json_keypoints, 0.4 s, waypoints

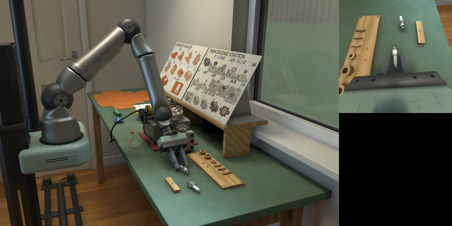R 449 -243 16, 7 -70 -71, -99 -11 0, 28. Base. Camera 42 -1212 539, 33 90 -29, 94 -35 0
{"arm": {"points": [439.8, -159.0, 101.0, 472.5, -240.8, 16.0, 424.9, -245.9, 16.1]}, "base": [0.0, 0.0, 0.000]}

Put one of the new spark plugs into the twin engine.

{"arm": {"points": [439.7, -159.0, 101.2, 458.5, -242.3, 16.2, 438.7, -244.4, 16.3]}, "base": [0.0, 0.1, 0.000]}
